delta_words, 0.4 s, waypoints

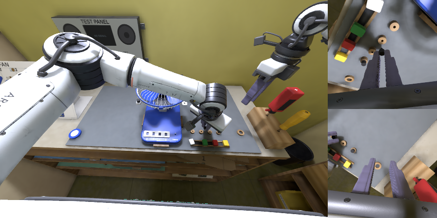R 349 313 321, -1 100 0, 89 0 46, 32. L 195 432 269, 28 93 26, -68 0 74, 11. Camera 489, 0 76 65, 100 0 0

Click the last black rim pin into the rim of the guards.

R left 15 down 2 near 22 tipaway 3 ccw 2 tipleft 2 L left 15 up 101 away 12 ccw 12 close 11
